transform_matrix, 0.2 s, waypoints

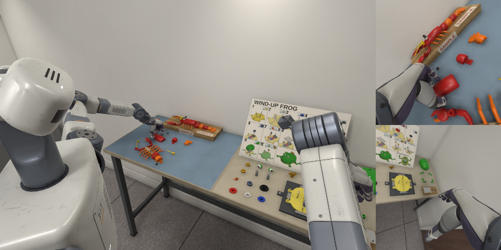R 633 -129 289, 0 0 -100, 100 0 0, 96, tips 15 -12 123, 21 106 124, 4 106 125, -13 107 122, -28 104 102. L 354 732 18, -1 0 -100, -86 -51 0, 31, tips 15 -15 125, 15 -78 126, 6 -44 74, -9 -40 66, -21 -39 60. Base. Camera 228 -386 685, 24 85 -48, 96 -29 -3
right matrix: 0.000 1.000 0.000 0.633 1.000 0.000 0.000 -0.129 0.000 0.000 -1.000 0.289; gripper: 0.096; thumb: 0.015 -0.012 0.123; index: 0.021 0.106 0.124; middle: 0.004 0.106 0.125; ring: -0.013 0.107 0.122; little: -0.028 0.104 0.102
left matrix: 0.508 -0.861 -0.007 0.354 -0.861 -0.508 0.002 0.732 -0.005 0.005 -1.000 0.018; gripper: 0.031; thumb: 0.015 -0.015 0.125; index: 0.015 -0.078 0.126; middle: 0.006 -0.044 0.074; ring: -0.009 -0.040 0.066; little: -0.021 -0.039 0.060
base: 0.000 0.000 0.000

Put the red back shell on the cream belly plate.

right matrix: 0.000 1.000 0.000 0.633 1.000 0.000 0.001 -0.129 0.001 0.000 -1.000 0.289
left gripper: 0.025; thumb: 0.015 -0.019 0.125; index: 0.015 -0.072 0.126; middle: 0.006 -0.043 0.074
